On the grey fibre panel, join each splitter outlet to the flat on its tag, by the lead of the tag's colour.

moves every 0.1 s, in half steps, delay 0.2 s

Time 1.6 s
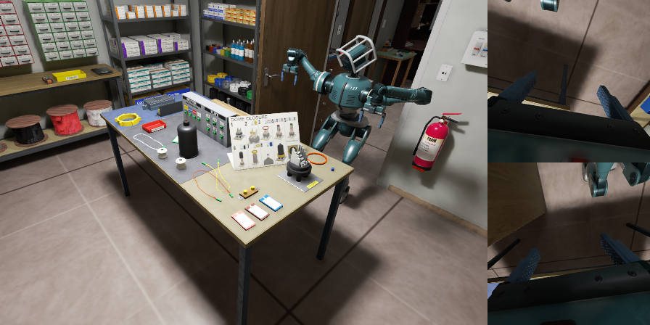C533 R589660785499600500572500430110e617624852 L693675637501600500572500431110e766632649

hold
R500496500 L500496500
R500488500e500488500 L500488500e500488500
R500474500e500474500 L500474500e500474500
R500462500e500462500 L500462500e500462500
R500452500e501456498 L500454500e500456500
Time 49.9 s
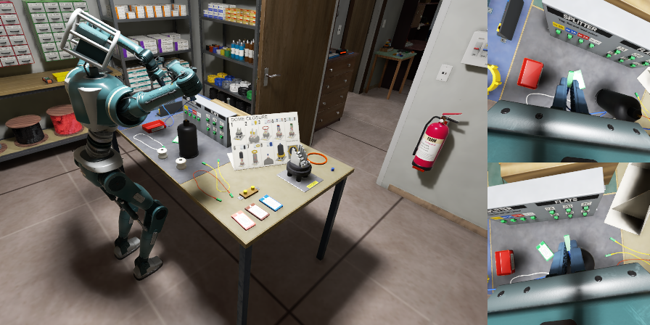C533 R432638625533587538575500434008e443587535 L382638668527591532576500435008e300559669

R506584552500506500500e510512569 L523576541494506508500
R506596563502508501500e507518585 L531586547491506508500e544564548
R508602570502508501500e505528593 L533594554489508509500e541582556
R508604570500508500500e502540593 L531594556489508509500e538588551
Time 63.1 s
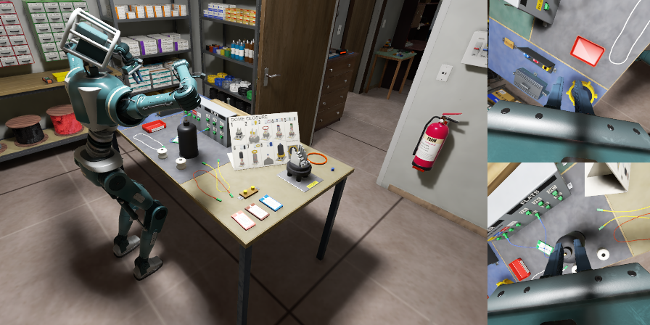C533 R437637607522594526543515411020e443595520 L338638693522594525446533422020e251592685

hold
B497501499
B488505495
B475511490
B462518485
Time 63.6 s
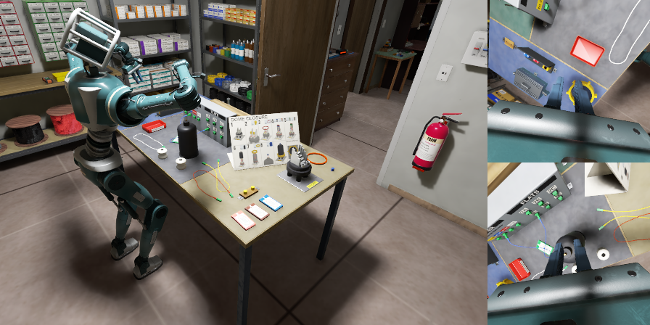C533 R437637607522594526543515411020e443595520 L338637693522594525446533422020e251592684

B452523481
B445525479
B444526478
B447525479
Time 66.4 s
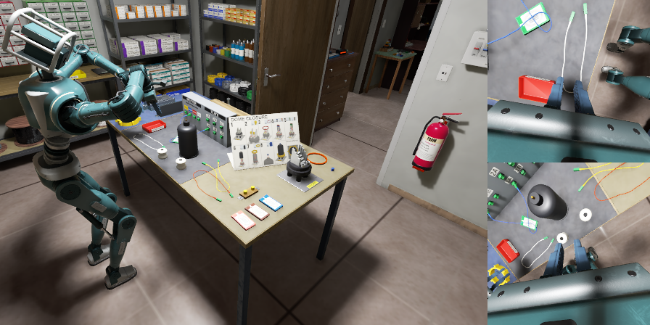C533 R397637576525594523533515407020e393595489 L347674650521598494424512436020e270595679

L587584448483512499500
L578580451484510497500
L564568462488508498500
L550552472491506498500
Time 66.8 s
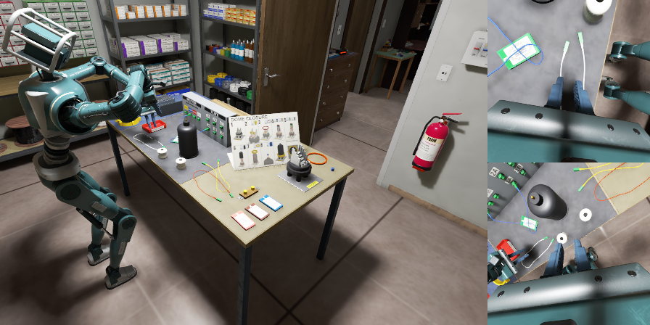C533 R397637576524594523533515407020e393595489 L366692638519596479419503441020e290611674

L531536482
L516522490498502499500
L505510497
hold
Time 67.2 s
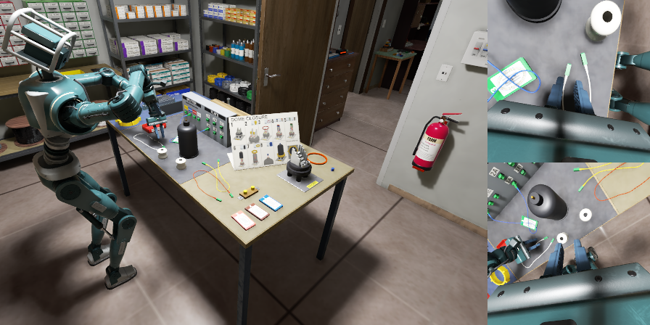C533 R397637576524594523533515407020e393595489 L376704632518594472416500445020e300623667

hold
hold
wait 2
L500500503
hold
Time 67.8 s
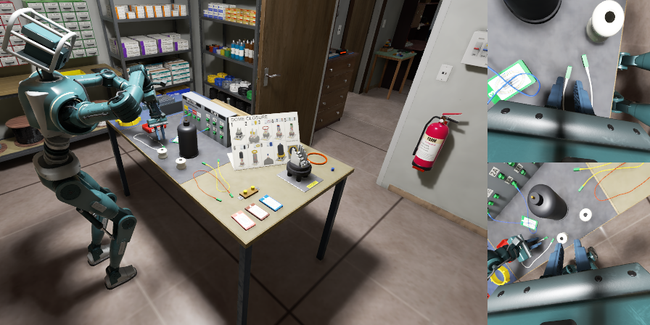C533 R397637576524594523533515407020e393595489 L377705631519594472416500445020e301624667

hold
hold
L501508498
L503518497498502499500
L504532495
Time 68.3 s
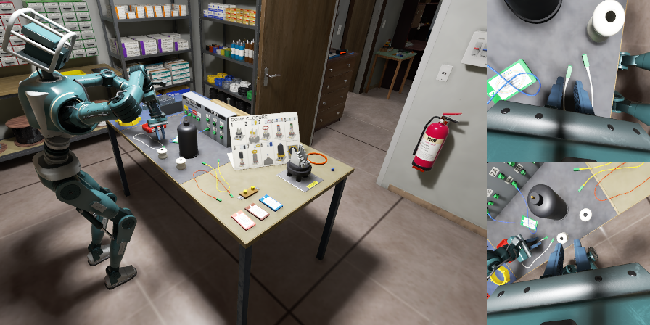C533 R397637576524594523533515407020e393595489 L377705631519594472416500445020e300624667

L505542494499502502500
L505542491
L505534491500502500500
L505522494
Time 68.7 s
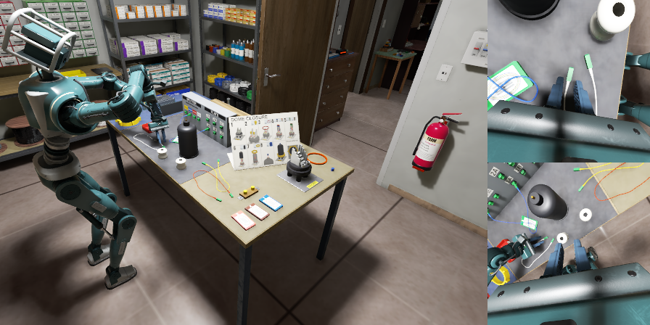C533 R397637576524594523533515407020e393595489 L378712630518594471415499447020e302628665

L504514495
hold
hold
hold
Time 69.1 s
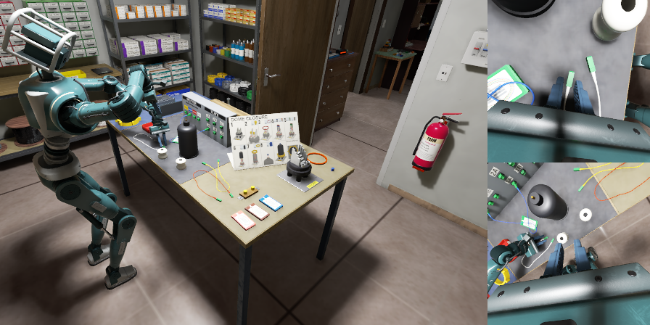C533 R397637576524594523533515407020e393595489 L379716629518594471415500447020e303632663

L499500502500500500480
hold
hold
hold
hold
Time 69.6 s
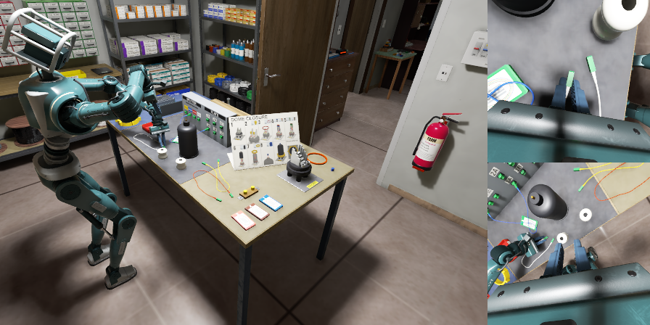C533 R397637576524594523533515407020e393595489 L379716629518594471415500447008e303632663

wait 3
R498508506500504500500 L500494500
R491520513497508500500 L495486503
R484538525496512499500 L484478513
R477552536493518499500 L471472522
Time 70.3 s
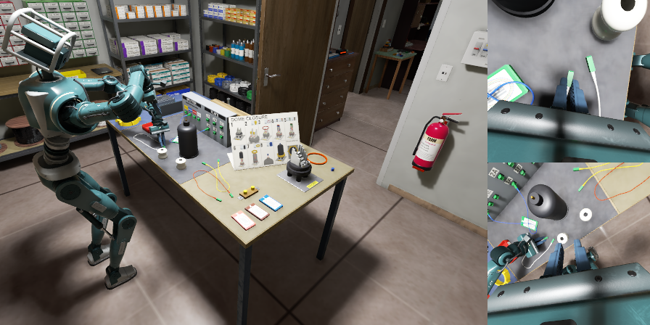C533 R397638577525594523531515406020e393595490 L379716629518594471415500447008e303632663

R470572548491526498500 L453464536
R465586560490532497500 L437458549e442456550
R459598567490536494500e515478652 L421458564
R456604573491540492500e504492671 L409460573
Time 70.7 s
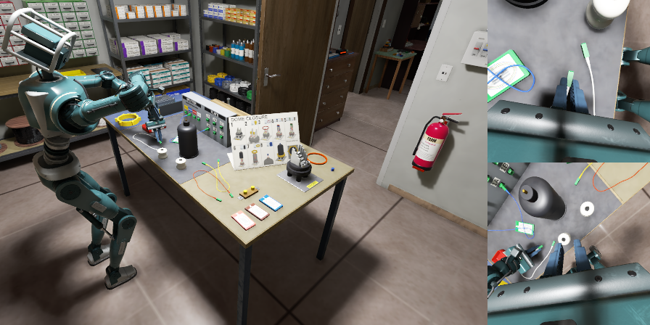C533 R392650585529595514517509402020e397591503 L371709635518594471415500447008e297627669

R455608575492540491500 L405464574
R453610573491540489500 L409468570
R455608572492540488500 L424474559
R456606570493538486500 L440480546
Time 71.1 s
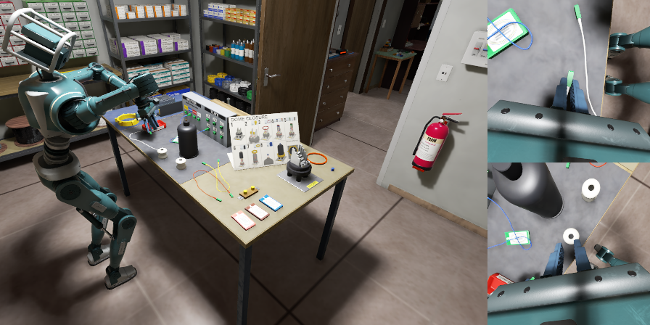C533 R383672600536593498490502401020e398590537 L353701649519594471415500447008e279619680

R464600564495534488500 L459486533
R470590553496528489500 L475490520
R479572540498522490500 L487496510
R488554529499516492500
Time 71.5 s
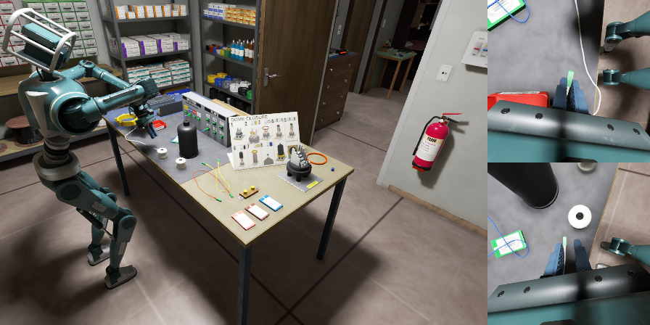C533 R374693614542589483465499406020e389604568 L342697658518594470415500447008e264616684

R496536517500510494500 L500500500
R499522507
R502510501
hold
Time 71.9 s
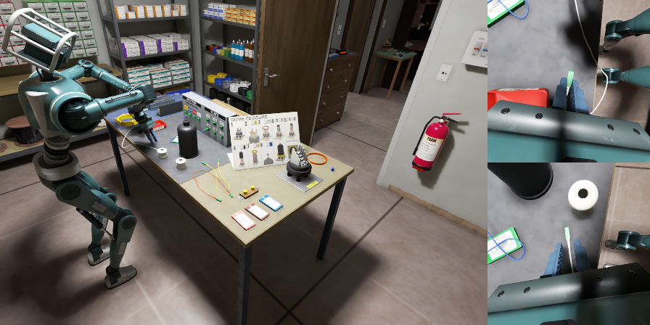C533 R372704619545587477455500411020e382615578 L340697659518594470415499447008e262616685

hold
hold
R506508500500504500500
R510518498500506500500
R515532495500510500500
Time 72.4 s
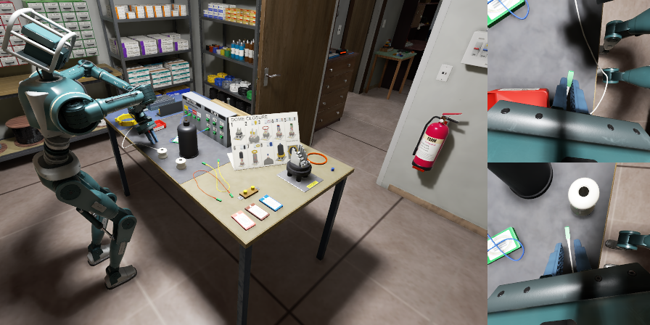C533 R372705619545587478455500411020e382616579 L341697659518594470415499447008e262616684

R519538493500510500500
R522538493500508500500
R518532491500504500500
R512522495
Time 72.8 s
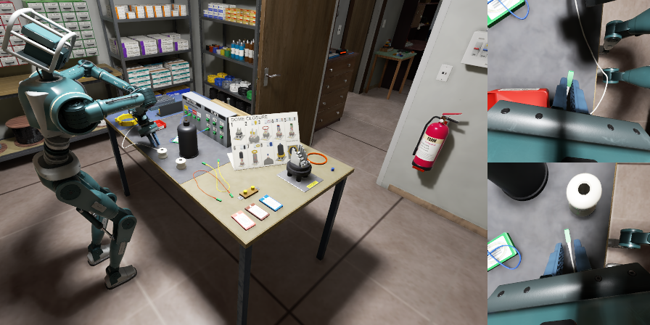C533 R375710618543587475450500413020e382620578 L341697659518594470415499447008e262616684

R507514495
R504506498
hold
hold
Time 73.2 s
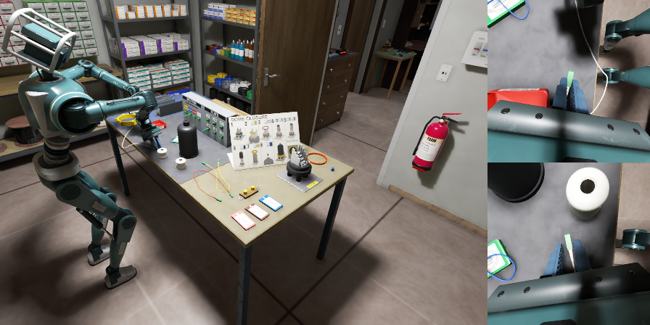C533 R378715617543587474448500414020e382623578 L341697659518594470415499447008e262616684

R500500500500500500480
hold
hold
hold
